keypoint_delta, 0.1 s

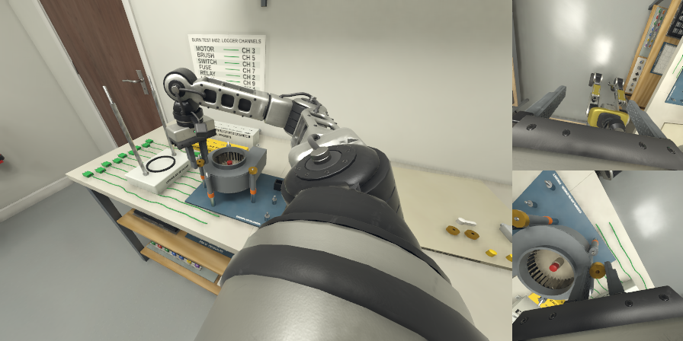R -165 307 436, 0 100 0, -69 0 -72, 26. L -304 49 -131, 0 100 0, 40 0 91, 110. Base. Head -66 38. Camera 491, 0 61 79, 100 0 0

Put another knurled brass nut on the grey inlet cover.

R504502497482500481518500519 E500500
